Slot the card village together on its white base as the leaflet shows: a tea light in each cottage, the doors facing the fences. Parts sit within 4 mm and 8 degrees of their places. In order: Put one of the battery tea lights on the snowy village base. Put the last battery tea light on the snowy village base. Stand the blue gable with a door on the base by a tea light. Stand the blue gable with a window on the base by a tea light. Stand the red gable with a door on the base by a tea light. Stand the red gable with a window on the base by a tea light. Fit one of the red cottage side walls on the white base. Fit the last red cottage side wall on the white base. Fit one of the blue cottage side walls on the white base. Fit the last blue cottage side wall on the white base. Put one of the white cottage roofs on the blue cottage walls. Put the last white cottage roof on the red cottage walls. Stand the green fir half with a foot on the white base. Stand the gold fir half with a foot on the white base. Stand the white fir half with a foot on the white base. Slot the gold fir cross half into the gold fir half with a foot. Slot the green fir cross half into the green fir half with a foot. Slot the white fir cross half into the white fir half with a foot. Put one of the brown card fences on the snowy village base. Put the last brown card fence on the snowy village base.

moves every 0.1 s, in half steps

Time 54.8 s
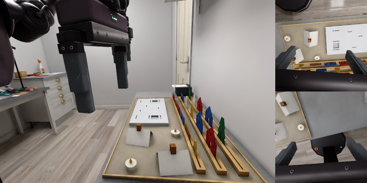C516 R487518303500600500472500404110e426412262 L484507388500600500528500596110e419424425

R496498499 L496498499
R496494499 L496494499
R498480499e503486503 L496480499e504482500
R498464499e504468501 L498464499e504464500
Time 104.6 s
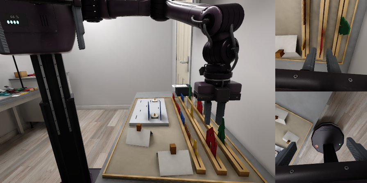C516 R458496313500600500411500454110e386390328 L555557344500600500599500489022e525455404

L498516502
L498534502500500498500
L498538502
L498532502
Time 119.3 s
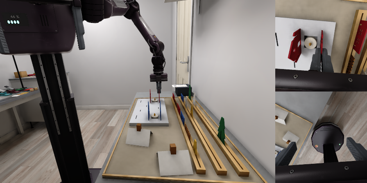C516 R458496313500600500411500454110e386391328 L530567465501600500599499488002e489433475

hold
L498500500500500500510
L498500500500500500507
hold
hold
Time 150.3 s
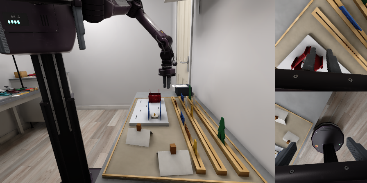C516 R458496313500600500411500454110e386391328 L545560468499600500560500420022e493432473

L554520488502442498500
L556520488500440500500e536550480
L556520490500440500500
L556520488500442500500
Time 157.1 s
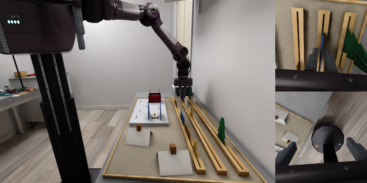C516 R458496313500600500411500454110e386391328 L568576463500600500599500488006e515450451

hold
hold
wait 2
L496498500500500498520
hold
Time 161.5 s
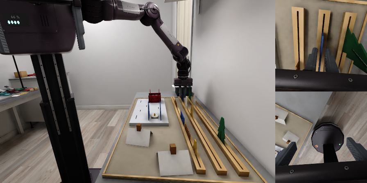C516 R458496313500600500411500454110e386391328 L568576463500600500599501489022e515449451

L496498500
L496492500
L496480500
L496472502
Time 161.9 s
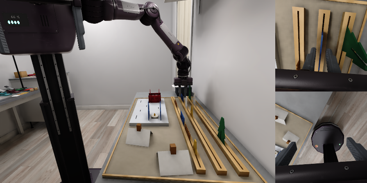C516 R458496313500600500411500454110e386391328 L568575463500600500599501489022e514448452

L498472502
L498474500
L496480500
L496488500
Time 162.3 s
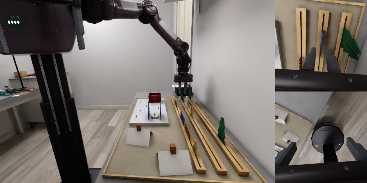C516 R458496313500600500411500454110e386391328 L568570463500600500599500489022e512445455

hold
L498496500
hold
hold
L496510502
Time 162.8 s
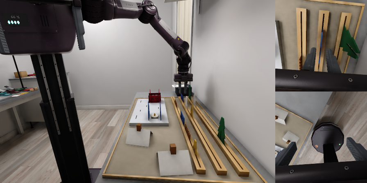C516 R458496313500600500411500454110e386391328 L568569463500600500599500489022e512445455

L496522502500502498500
L498524500
L498520500
L496516500
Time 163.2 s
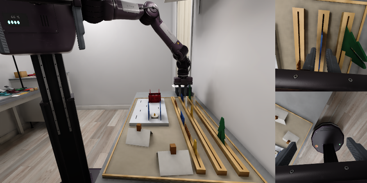C516 R458496313500600500411500454110e386391328 L568575463500600500599500488022e514448452

L496510500
hold
hold
L496498500498500500478
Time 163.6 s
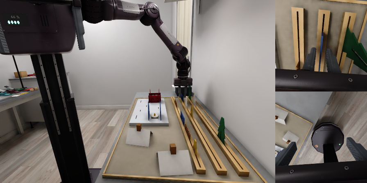C516 R458496313500600500411500454110e386391328 L568576463500600500599500488022e515449451

hold
hold
hold
hold
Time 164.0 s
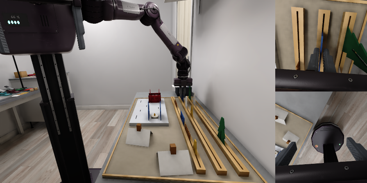C516 R458496313500600500411500454110e386391328 L568576463500600500599500488003e515449451

hold
hold
hold
L496468498e494478510
L490440494500502498500e480460526
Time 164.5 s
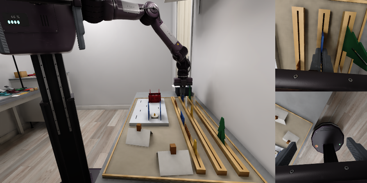C516 R458496313500600500411500454110e386390328 L568574462500600499599500488002e514447452

L468434478500520498500
L448438456500540500500
L438454444500550500500
L434472440500556502500
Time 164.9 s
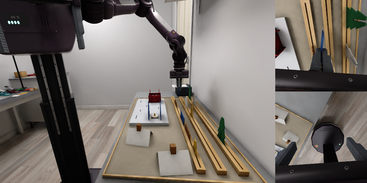C516 R458496313500600500411500454110e386391328 L559561454501600500593499463002e507434460

L434480438500558502500
L434482440500558500500
L430482440498558500500e486476506
L430480440498558502500e488482506
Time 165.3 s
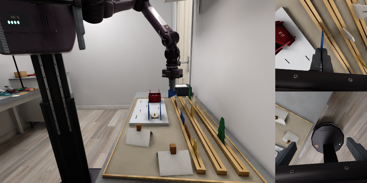C516 R458496312500600500411500454110e386391328 L544557440500600500567499426002e503427462

L432480440500558500500e492484502
L432482440500558500500e496486498
L432482440500558500500
L432482440500558500500
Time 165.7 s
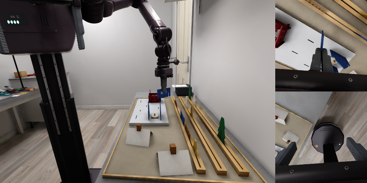C516 R458496313500600500411500454110e386391328 L530553427500600500528500404002e501423462

L432482442500558500500
L436488446500554502500
L454508462500534502500
L474524478498514500500
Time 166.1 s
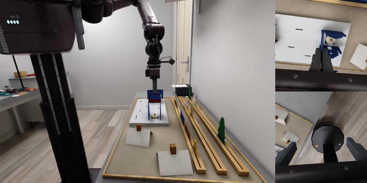C516 R458496312500600500411500454110e386391328 L517552415500600500490500400002e503423460

L488520490498504500500
hold
hold
hold
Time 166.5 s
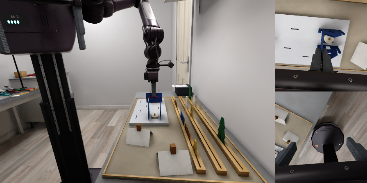C516 R458496313500600500411500454110e386391328 L516555414499600499489499401002e505425459

L498502502
L498506502
L498508502502500498500
L498510500
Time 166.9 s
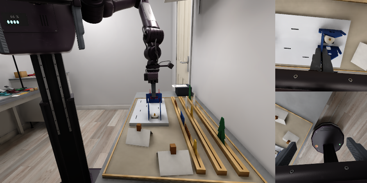C516 R458496313500600500411500454110e386391328 L516556414500600500489500401002e506426458

L498514500
L498518502
L498518502
L498518500
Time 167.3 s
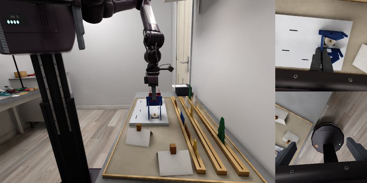C516 R458496313500600500411500454110e386391328 L516560414500600500489500401002e508429457

L496518502
L496520502
L498518500
L498518500
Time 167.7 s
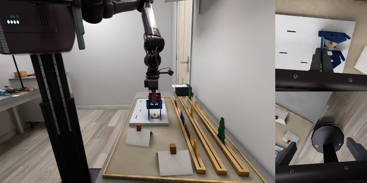C516 R458496313500600500411500454110e386391328 L516565414500600500489500401002e510432455

L498518500
L498520500
L498520502
L498518502
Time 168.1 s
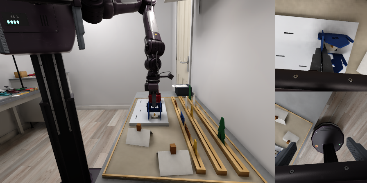C516 R458496313500600500411500454110e386391328 L516569414500600500489500401002e512435454

L496514500
L498510500
L498506500
L496504500
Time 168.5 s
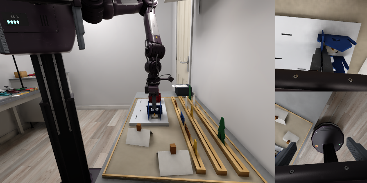C516 R458496313500600500411500454110e386391328 L516572414500600500489500401002e513438453

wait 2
L498500502
hold
L498500502500500500510
L498500500500500500508
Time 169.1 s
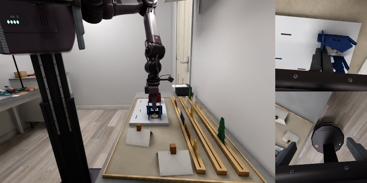C516 R458496313500600500411500454110e386391328 L516572414500600500489500401002e513438452

hold
hold
L498498502
hold
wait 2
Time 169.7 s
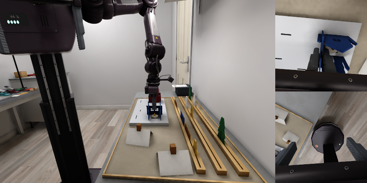C516 R458496313500600500411500454110e386391328 L516573414500600500489500401009e513438452

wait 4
L498500502
hold
hold
hold
L498472500500500500513
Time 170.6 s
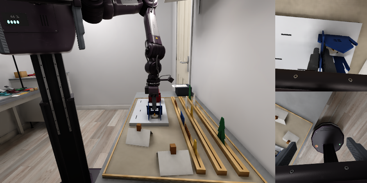C516 R458496313500600500411500454110e386391328 L516572414500600500489500401009e513438452

L500446500500498500500
L504430496500494498500e472462526
L510426490500486500500e470466528
L520446484500468500500e484486516
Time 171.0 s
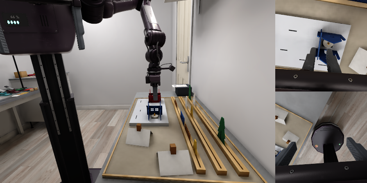C516 R458496313500600500411500454110e386391328 L518557412500600500498500400022e507429458

L530474480500452500500
L534492474500446500500
L534500474500446500500
L534504474500446500500
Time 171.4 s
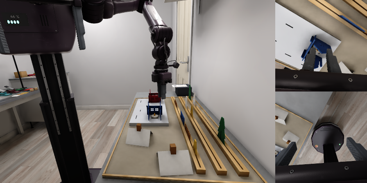C516 R458497312500600500411500454110e387391328 L526556407500600500538500408022e509432457

L532504476500446500500
L532504476500446500500
L532506476500446500500
L532506474500446500500
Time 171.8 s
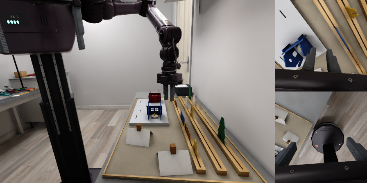C516 R458496313500600500411500454110e386391328 L534558401500600500573500431022e512438454

L534506474500446500500
L534508476500446500500
L532512476500446498500
L532520476500446498500
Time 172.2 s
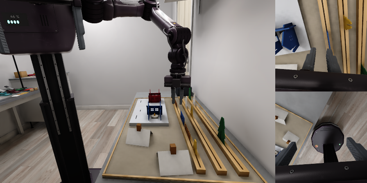C516 R458496313500600500411500454110e386391328 L542560395500600500595500467022e516444449

L530530478500450500500
L522538484500466500500
L512540490500484500500
L502524498
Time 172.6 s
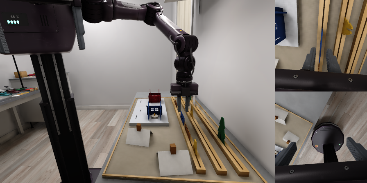C516 R458496312500600500411500454110e386391328 L547569392499600500599501489022e519451443

L498504500500500498500
hold
hold
L496510502
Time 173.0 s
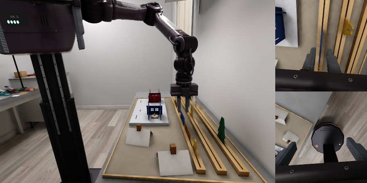C516 R458496313500600500411500454110e386390328 L547569392500600500599500489022e519452443

L496524502
L496526502
L498522502
L496516502
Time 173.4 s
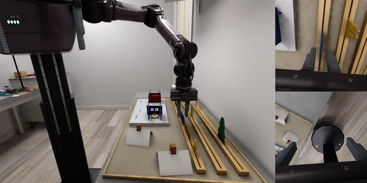C516 R458496313500600500411500454110e386391328 L547575392500600500599500489022e520454441

L496510500
hold
hold
L498498502500500500478
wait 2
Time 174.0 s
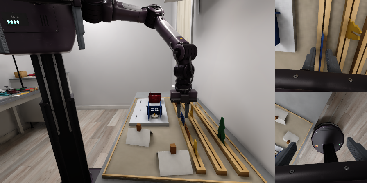C516 R458496313500600500411500454110e386391328 L546576392500600500599500489022e520455440

hold
hold
hold
hold
hold
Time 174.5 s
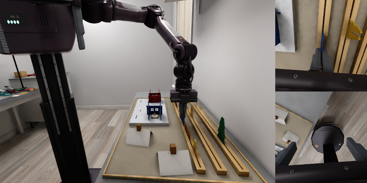C516 R458496313500600500411500454110e386391328 L546576392500600500599500489002e520455440

L496470502
L492442502500502498500
L480426504500520498500
L468424508500540500500
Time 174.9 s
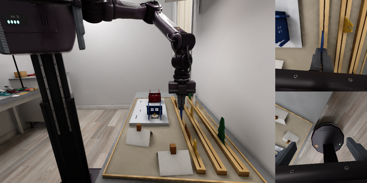C516 R458496313500600500411500454110e386390328 L544564393501600500597499478002e518449445

L462438510500550502500
L460456510500554502500
L460470510500556500500e488484518
L460478510500556500500e488488518
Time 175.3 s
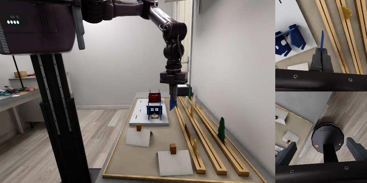C516 R458496313500600500411500454110e386391328 L535555395500600500580500440002e515442451

L460484510500556500500
L458486512500556500500
L458488512500556500500
L460490510500556500500
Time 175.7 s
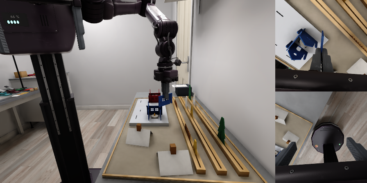C516 R458496313500600500411500454110e386391328 L527552397500600500546500411002e512438454

L460490510500556500500
L460490510500556500500
L460492510500556500500
L460498510500552500500
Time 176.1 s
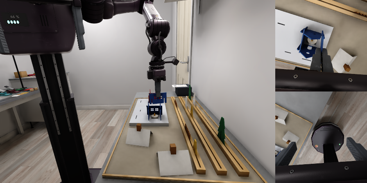C516 R458496313500600500411500454110e386391328 L518551399500600500504500400002e510434456

L468512508498538500500
L476524508500524500500
L488518504
L496506500500502500500
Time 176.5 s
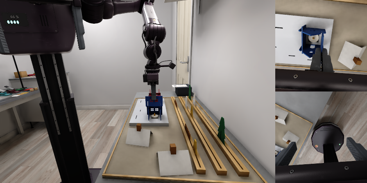C516 R458496313500600500411500454110e386391328 L515554400500600500489500401002e511434455

hold
hold
L496502502
L498506502
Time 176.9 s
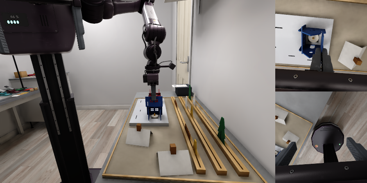C516 R458496313500600500411500454110e386391328 L514555400500600500489500401002e511435455

L498508502
L498510500
L498514500
L498516500
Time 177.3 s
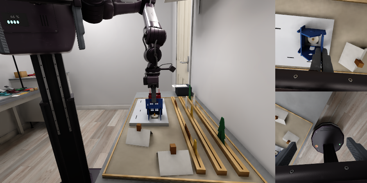C516 R458496313500600500411500454110e386391328 L515558400500600500489500401002e512436454

L498518502
L496518502
L496518500
L498518500
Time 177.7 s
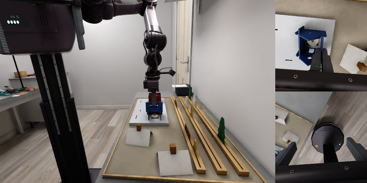C516 R458496313500600500411500454110e386391328 L514563400500600500489500401002e513439452

L498518500
L498518502
L498518502
L496518502
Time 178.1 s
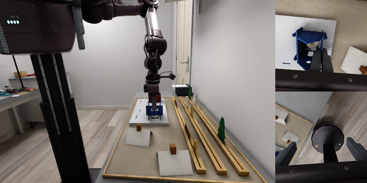C516 R458496313500600500411500454110e386391328 L514567400500600500489500401002e515441451

L496520500
L498518500
L498514500
L498510500
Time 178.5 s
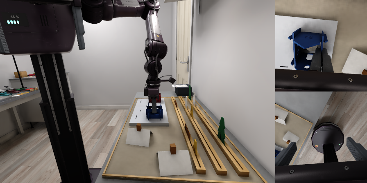C516 R458496313500600500411500454110e386391328 L515571400500600500489500401002e516444449

L498508500
L498504500
L498502502
hold
hold
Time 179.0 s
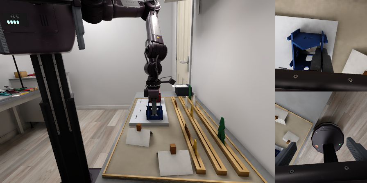C516 R458496313500600500411500454110e386391328 L514572400500600500489500401002e516445448

L498498502500500500510
L498498502500500500508
hold
hold
hold
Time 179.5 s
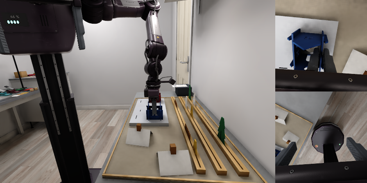C516 R458496313500600500411500454110e386391328 L515572400500600500489500401009e516445449

hold
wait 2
L498474500500500498531
L498448496500498498500
L498440480500488500500
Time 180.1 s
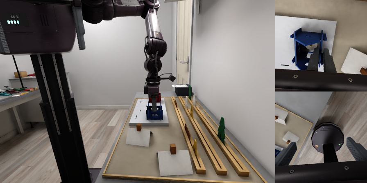C516 R458496313500600500411500454110e386391328 L515567399501600500490500401009e515441450

L500448460500474500500
L504470442500460500500
L506490434500450502500
L506500432500446502500
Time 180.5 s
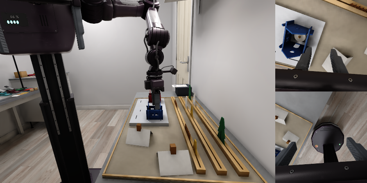C516 R458496313500600500411500454110e386391328 L516560388500600500518500402040e517446448

L504504432500446500500
L504504432500446498500
L504504432500446498500
L504504432500446500500
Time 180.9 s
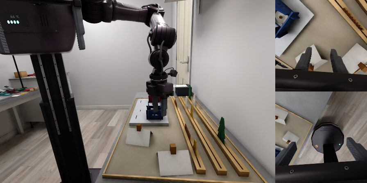C516 R458496313500600500411500454110e386391328 L518561372501600500557500418040e521457438

L506504432500448500500e512538442
L506506434500446500500
L506504432500446500500
L504504434500446500500
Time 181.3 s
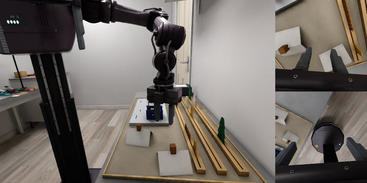C516 R458496312500600500411500454110e386391328 L519563357500600500585500448040e523465425

L504504432500446498500
L504504432500446498500
L504504434500448500500
L504502442500458500500
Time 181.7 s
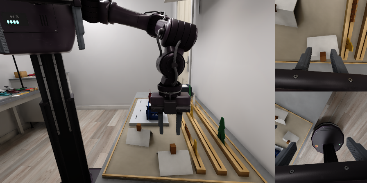C516 R458496313500600500411500454110e386390328 L521564342500600500599500487040e522472411

L502502456500470500500
L500500476
L498498494498496498500
hold
